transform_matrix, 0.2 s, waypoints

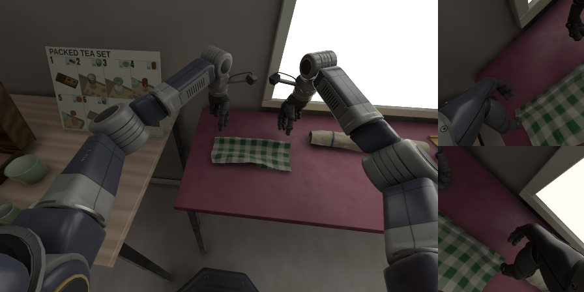R 623 -173 836, -46 -2 -89, 89 8 -46, 49, tips 15 15 124, 23 79 125, 7 79 125, -10 40 66, -21 39 59. L 615 58 836, -45 1 -89, -89 6 45, 49, tips 15 -15 124, 24 -80 125, 6 -79 125, -10 -40 66, -21 -39 60. Base. Camera 113 9 1285, 66 8 -75, 12 -99 0
right matrix: -0.076 0.886 -0.457 0.623 0.997 0.076 -0.018 -0.173 0.019 -0.457 -0.890 0.836; gripper: 0.049; thumb: 0.015 0.015 0.124; index: 0.023 0.079 0.125; middle: 0.007 0.079 0.125; ring: -0.010 0.040 0.066; little: -0.021 0.039 0.059
left matrix: -0.056 -0.890 -0.452 0.615 -0.998 0.056 0.013 0.058 0.014 0.452 -0.892 0.836; gripper: 0.049; thumb: 0.015 -0.015 0.124; index: 0.024 -0.080 0.125; middle: 0.006 -0.079 0.125; ring: -0.010 -0.040 0.066; little: -0.021 -0.039 0.060
base: 0.000 0.000 0.000

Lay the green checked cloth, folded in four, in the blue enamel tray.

right matrix: -0.206 0.881 -0.425 0.619 0.977 0.206 -0.048 -0.169 0.045 -0.425 -0.904 0.840; thumb: 0.015 0.015 0.125; ring: -0.010 0.040 0.065; little: -0.021 0.039 0.060
left matrix: -0.187 -0.887 -0.422 0.601 -0.982 0.186 0.042 0.051 0.041 0.423 -0.905 0.840; gripper: 0.048; index: 0.024 -0.078 0.125; ring: -0.010 -0.040 0.065; little: -0.021 -0.040 0.060
